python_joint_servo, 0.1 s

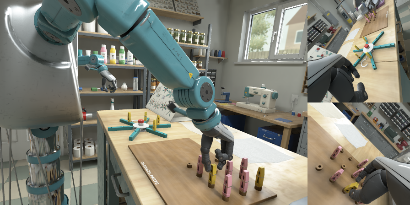R joints 64 101 -101 94 81 -16 17, 315 -617 70, -3 0 -100, 97 -26 -3, 13, tips 15 28 124, 15 67 126, 6 44 74. L joints 52 60 -61 126 70 -59 0, 377 164 153, 0 0 -100, -50 87 0, 6, tips 17 -31 107, 18 -62 108, 6 -44 74. Torso joints 434. Base. Camera -95 -855 316, 62 76 -19, 78 -62 5
right.servo_j([1.123, 1.765, -1.769, 1.635, 1.415, -0.279, 0.293])
right.gripper.move(0.013)
right.move_thumb(0.015, 0.028, 0.124)
right.move_index(0.015, 0.067, 0.126)
right.move_middle(0.006, 0.044, 0.074)
left.servo_j([0.907, 1.048, -1.060, 2.203, 1.228, -1.022, 0.003])
left.gripper.move(0.006)
left.move_thumb(0.017, -0.031, 0.107)
left.move_index(0.018, -0.062, 0.108)
left.move_middle(0.006, -0.044, 0.074)
torso.move(0.434)
base.move(0.000, 0.000, 0.000)

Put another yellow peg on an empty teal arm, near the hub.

right.servo_j([1.123, 1.765, -1.769, 1.634, 1.427, -0.278, 0.277])
right.gripper.move(0.012)
right.move_index(0.015, 0.064, 0.126)
right.move_middle(0.007, 0.044, 0.073)
left.gripper.move(0.007)
